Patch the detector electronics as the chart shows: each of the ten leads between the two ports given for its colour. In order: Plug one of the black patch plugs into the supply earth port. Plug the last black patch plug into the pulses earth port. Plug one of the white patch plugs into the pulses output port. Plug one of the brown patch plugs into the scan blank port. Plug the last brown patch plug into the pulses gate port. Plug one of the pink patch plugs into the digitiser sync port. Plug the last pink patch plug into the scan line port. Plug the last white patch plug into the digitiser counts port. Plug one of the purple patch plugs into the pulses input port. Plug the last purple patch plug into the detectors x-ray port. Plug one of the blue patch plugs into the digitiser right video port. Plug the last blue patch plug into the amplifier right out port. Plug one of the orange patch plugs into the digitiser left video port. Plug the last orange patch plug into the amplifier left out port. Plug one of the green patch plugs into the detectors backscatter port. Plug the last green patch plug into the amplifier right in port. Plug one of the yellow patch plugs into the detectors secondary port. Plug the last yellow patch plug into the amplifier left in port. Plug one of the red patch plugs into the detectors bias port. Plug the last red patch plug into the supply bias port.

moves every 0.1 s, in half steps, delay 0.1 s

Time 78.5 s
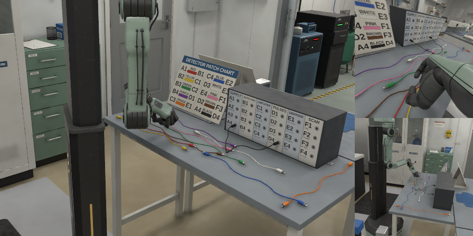C522 R492693710511592537595501469016t522532629i523581631m508553589r487548580e465643610

R599496428500540497500
R598496426499540499500
R596496428499538499500
R598498429499538496500
R598498429499540496500
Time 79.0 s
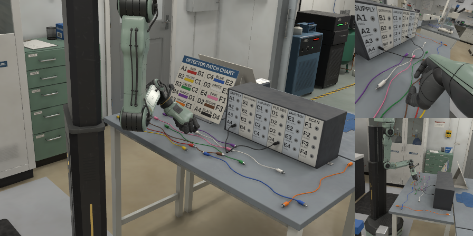C522 R520692690523592531578501437016t522532629i523581631m508553589r487548580e464643605

R596498428499540499500
R598498426499540499500
R599498428497540497500
R598496429497540497500
R598498429497540497500
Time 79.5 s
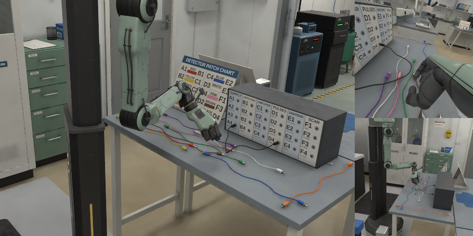C522 R547691670533592520550501413016t522532629i523581631m508553589r487548580e464643610

R598498429499540496500
R598498429499540499500
R598500429499542499500
R599500431497544497500
R599500431497544497500
